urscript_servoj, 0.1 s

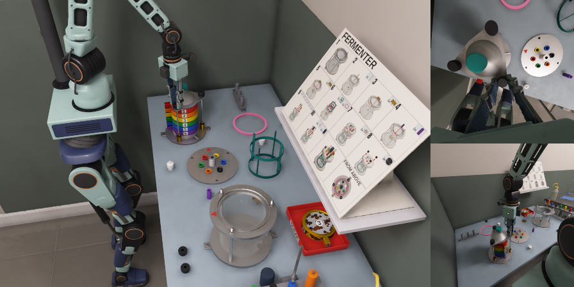R joints 37 8 39 140 -8 34 155, 328 5 208, 1 1 -100, 56 -83 0, 25. Torso joints 431. Base. Camera 235 -1204 1065, 15 73 -67, 98 -20 0
servoj([0.6503, 0.1393, 0.6869, 2.4429, -0.1483, 0.5881, 2.7040])
rq_move(209)
set_torso([0.431])
set_base([0.000, 0.000, 0.0000])

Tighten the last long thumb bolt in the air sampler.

servoj([0.6503, 0.1355, 0.6836, 2.4387, -0.1560, 0.5980, 2.7048])
rq_move(255)
